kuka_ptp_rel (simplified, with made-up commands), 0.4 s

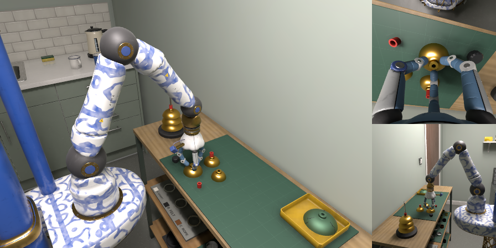R joints 8 19 6 124 -3 36 -67, 427 -21 43, 1 0 -100, 39 92 0, 29, tips 0 -22 147, 20 11 146, -20 11 147. Torso joints 517. Base. Camera -52 -680 706, 49 71 -51, 81 -58 -3

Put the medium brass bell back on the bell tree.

PTP_REL {A1 0.01, A2 -0.25, A3 0.04, A4 -0.16, A5 0.04, A6 0.40, A7 -0.02}
GRIP(22.3)
SET_thumb({thumb_x 0.0, thumb_y 5.0, thumb_z -0.7})
SET_index({index_x -3.0, index_y -1.1, index_z -1.0})
SET_middle({middle_x 3.7, middle_y -1.4, middle_z -1.1})
